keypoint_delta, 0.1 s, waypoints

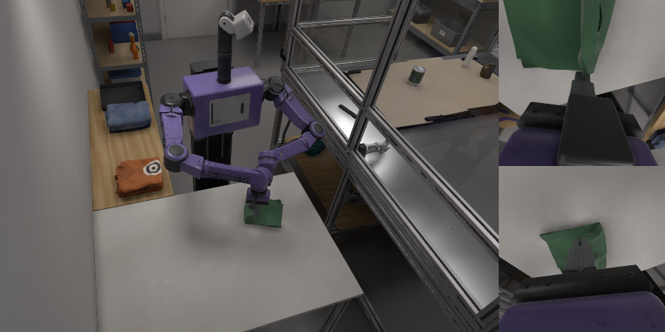R 124 1226 967, 3 100 -1, -99 4 10, 2. L 127 1249 1104, -14 99 2, -98 -14 10, 3. Base. Camera 1329, 5 70 71, 100 -7 0

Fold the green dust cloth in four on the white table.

R523499498504499498496500499 L520496498 B500500500
